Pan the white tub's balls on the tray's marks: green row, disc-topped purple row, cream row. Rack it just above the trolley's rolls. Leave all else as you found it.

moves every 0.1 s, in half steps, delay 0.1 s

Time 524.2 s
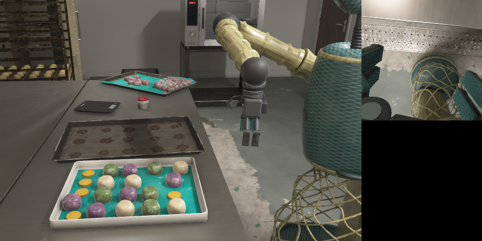C522 R558615502500600500512500599112e549535620

hold
R500496500
R500488500e500488500
R500476500e500474500
R500464500e500464500
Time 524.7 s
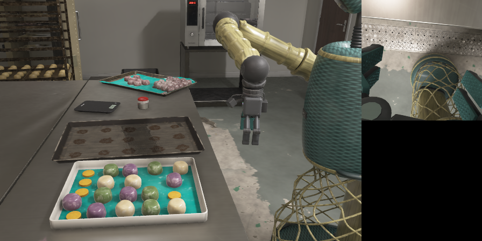C522 R557612502500600500512500599112e549532620

R500456500e500460500
R500448500e502454501
R502452500e502456500
R502458500e500460500
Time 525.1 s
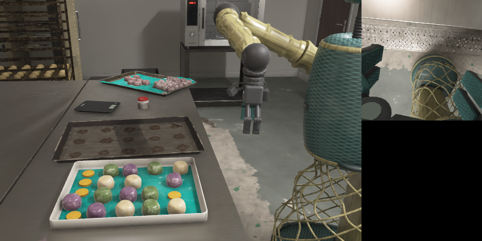C522 R558602503500600500512500599112e549523621

R500462500e500462500
R500462500e500462500
R500460500e500462500
R500462500e500462500
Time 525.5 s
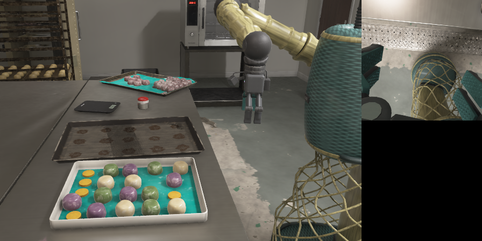C522 R558594503500600500512500599112e549514621

R500464500e500462498
R500462500e500462498
R501460498e500460498
R502458500e500460500
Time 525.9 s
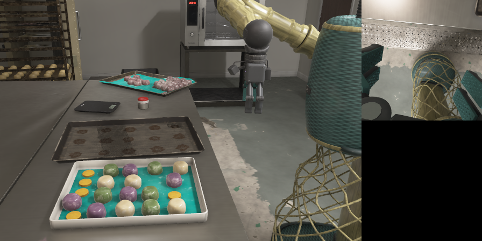C522 R558585502500600500512500599112e549506621

R500460500e500460500
R500460500e500460500
R500462500e500460500
R500464500e500462500
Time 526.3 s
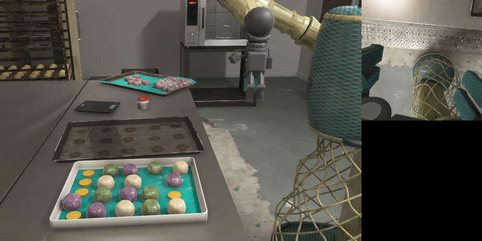C522 R558577502500600500512500599112e549497621

R500470500e498466499
R500478500e498472499
hold
hold
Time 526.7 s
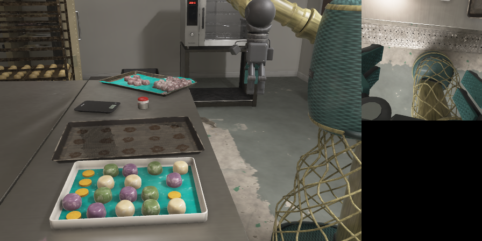C522 R558572502500600500512500599112e549492620

hold
hold
hold
R499496511500504502500
R497492528503508505490
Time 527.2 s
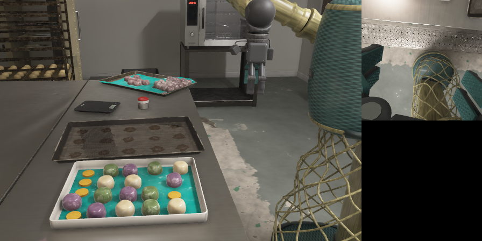C522 R558572503500600500512500599112e549491621

R491486556506516509500
R488482577509524512482
R485478590510528514500
R487476596512530516490
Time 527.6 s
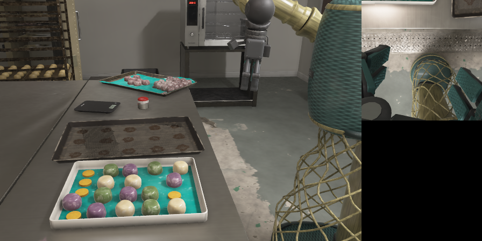C522 R555569516493600506526496597093e554483632

R485476598512532516500
R485476598512532516490
R484476601512532516500
R484476601513530517490
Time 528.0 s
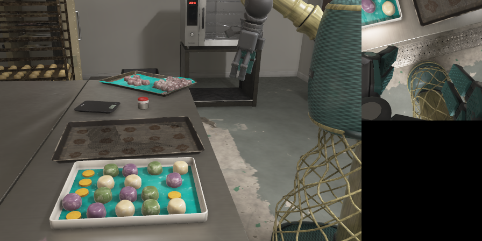C522 R552564537483597516548494587075e563472645

R484476601515530517500
R486476600514532515490
R485476598512532516500
R483476599512532516490
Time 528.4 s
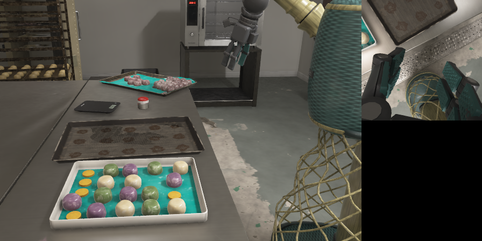C522 R548559559477593529568494573056e574464657

R484476601512532516500
R484476601515532517490
R485476598515532517500e541480541
R485476598512532516490
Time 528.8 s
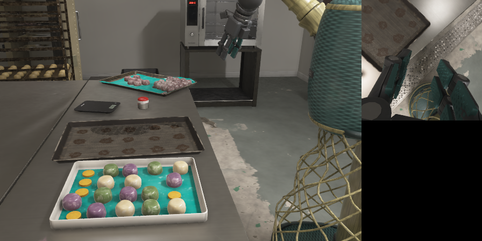C522 R545554581474587542584498555038e584459667

R484476601512532516500
R484476601515532517491
R485476598515530517500
R485476598512530516490
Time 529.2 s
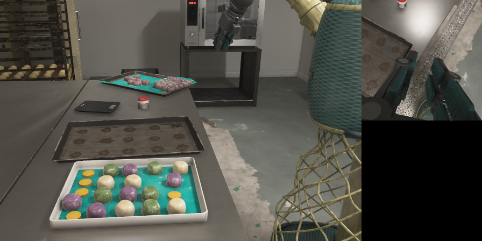C522 R541549603476580555594505534020e593456676

R486476600512532516500
R486478600515532517495
R486478592514530515500e545470505
R485478582512526514495e543468500
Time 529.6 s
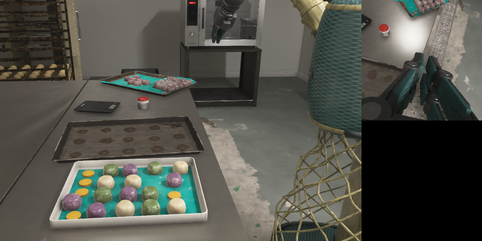C522 R538545624481572567598515513003e602453682

R492482560509520510500
R495490538506512507500
R494496518503506503500
R497498503
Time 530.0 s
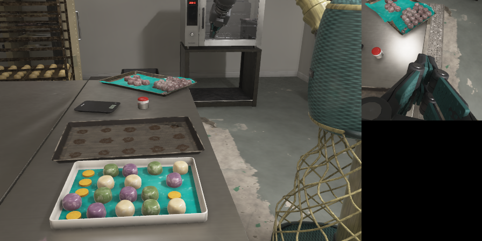C522 R536542636485568572598521501000e607451684

hold
hold
B500500501
B503500507
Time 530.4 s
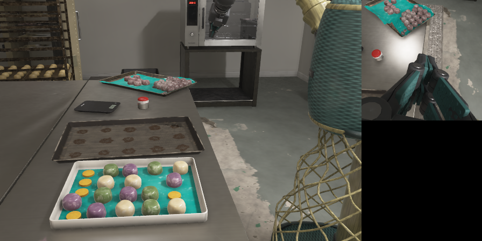C522 R536542636485567572598521500000e606451683

B509500519
B516500534
R493502496 B522501547
B527501557
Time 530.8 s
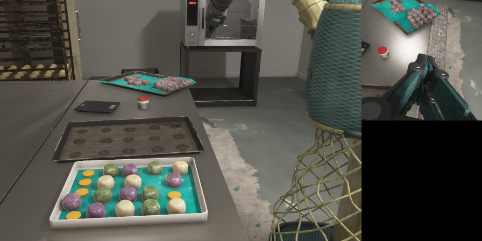C522 R529541629481567571597522506000e596451680

R497500495 B531502564
B534502571
B535502574
B535503574
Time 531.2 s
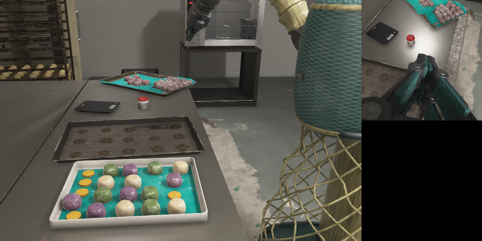C522 R503542595466567566594521527000e553451656

B534502572
B532502565
B528502558
B523501548
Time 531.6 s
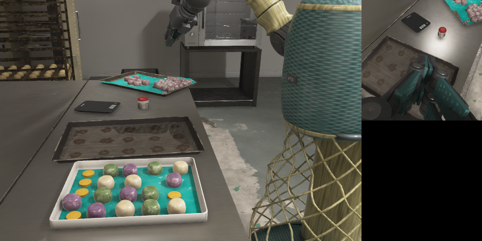C522 R485542558453567557586521546000e523451629

B517501535
R504498499 B511501523
R501500504
R499502504
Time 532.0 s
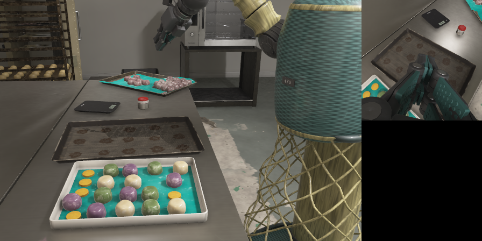C522 R480541540448567553582521554000e513451618

R500500502
hold
hold
hold
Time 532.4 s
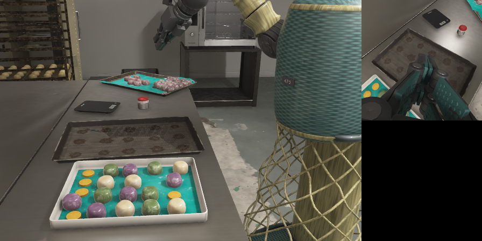C522 R480541541448567553582521554000e513451618

hold
hold
hold
R497504495
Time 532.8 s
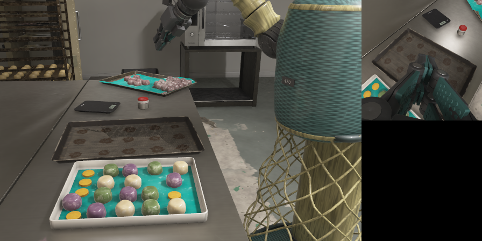C522 R480541541448567553582521553000e513451618

R494512493499496496500
R487522489498492492510
R476542479497484488509
R466560471496478483514
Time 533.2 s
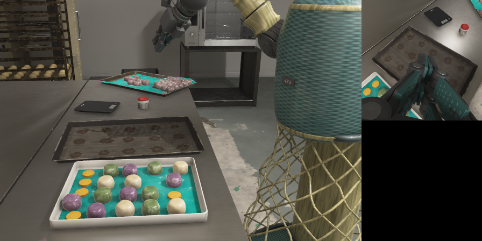C522 R479545539448570550580519557007e510454619

R461572468495474479500
R459576467494472477509
R458576465494470477500
R460576464494470477507
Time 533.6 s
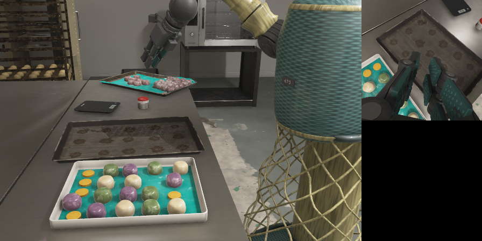C522 R471560533452579538570509571021e501465620

R458576465493470479500
R458576465492470477506e458564514
R459576467494470477500e458566512
R459576467494470477507
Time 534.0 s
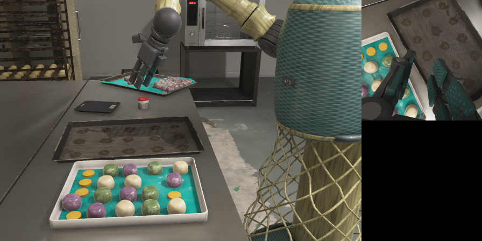C522 R462576526460588525554501584034e491478621

R458576465492470477500
R460576464492472477507
R461576466493472479500
R459576467493470479506
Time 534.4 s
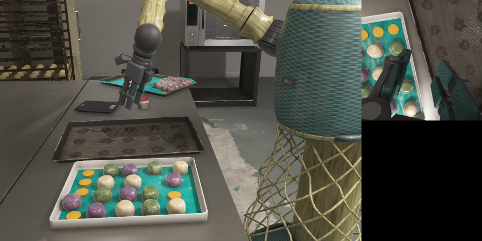C522 R454592519472595514535497594048e484491620

R459576467494470477500
R459576467494470477507
R463572468492472477500
R466566471493472479505
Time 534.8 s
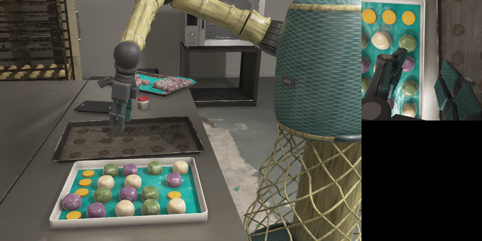C522 R446606514485599506516496599060e479501617

R473560476493474481500
R479558481496478483500
R482568484498488490500
R484576485
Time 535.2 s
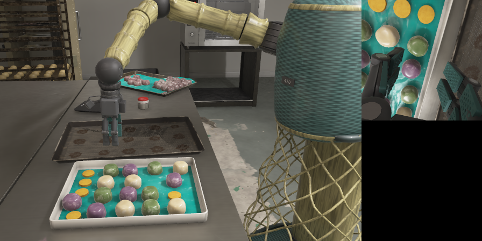C522 R440619509499600501497499600065e474514613

R491564490
R497540495
R500518498
R500506498
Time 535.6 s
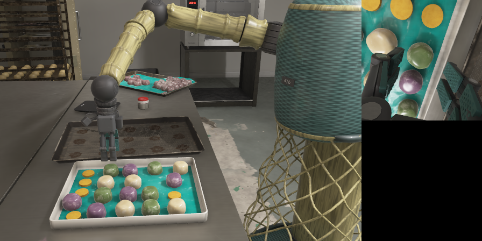C522 R438632507500600500495500600065e472522609

hold
hold
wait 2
R497504497
hold
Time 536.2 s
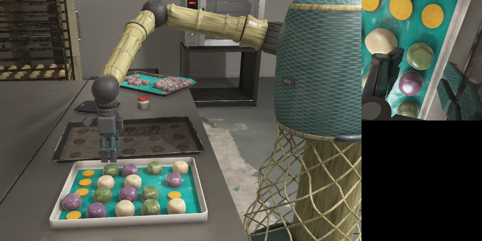C522 R438632507500600500495500600065e472522609

hold
hold
R499514496
R499530494500500500497
R496554493
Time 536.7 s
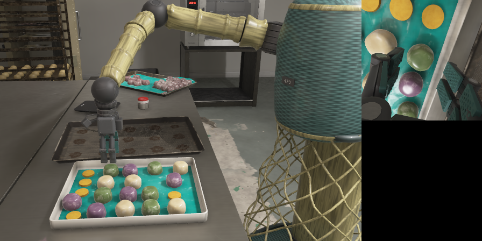C522 R438634506500600500495500600065e472524608

R496566493
R499558496
R500538498
R500518498
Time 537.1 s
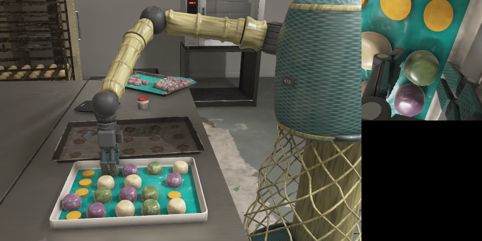C522 R437646506500600500495500600062e471530605

hold
R499502496
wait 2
R500504498
R500506498
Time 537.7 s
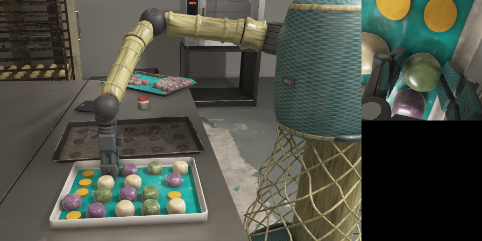C522 R438648506500600500495500600062e471530604

R500510498
R500512498
R500514498
R500514498
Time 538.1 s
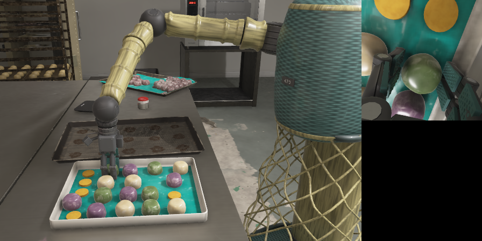C522 R438649506500600500495500600062e471531604

R500502498 B500500500
hold
hold
hold
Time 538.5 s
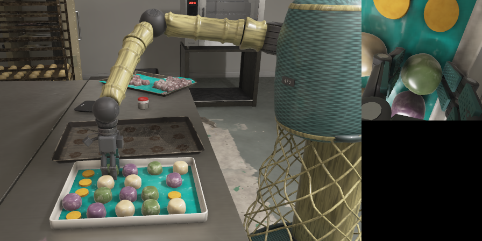C522 R438649506500600500495500600062e471531604

hold
hold
R498494499
R497488497502498500488
R497490497
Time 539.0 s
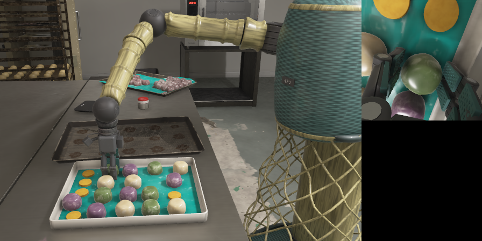C522 R437648506500600500495500600062e471531604

hold
hold
hold
hold
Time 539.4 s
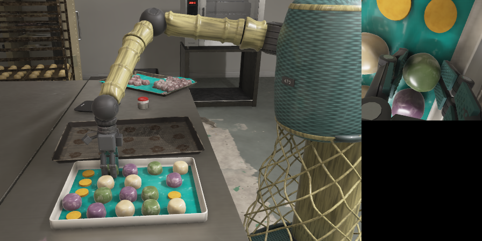C522 R437647506500600501494499600053e471530604

R500490498
R500474498
R496448501
R492432510
